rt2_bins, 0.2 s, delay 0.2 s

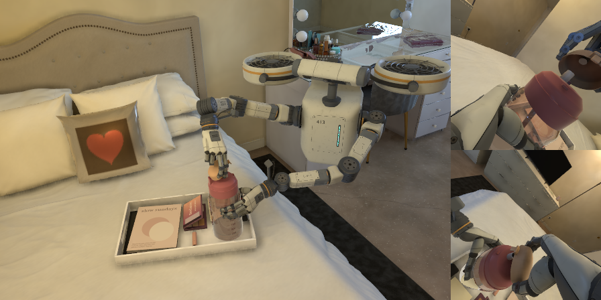R 565 -325 937, 12 -12 -98, 74 67 1, 69, tips 15 7 125, 24 93 126, 7 89 125, -10 43 56, -22 41 51. L 554 -304 791, 11 -97 -21, -99 -12 0, 96, tips 16 17 121, 21 -113 120, 5 -112 121, -12 -110 120, -28 -102 103. Camera 1506 123 1631, -79 -34 -51, -36 93 -8

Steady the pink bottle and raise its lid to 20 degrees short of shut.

0 127 129 127 120 121 128 110 129 128 128 128 128 128 128 128 128 128 128 128 128 128 128 128 128 128 128 128 128 0 127 128 128 128 127 127 128 128 128 128 129 129 128 128 128
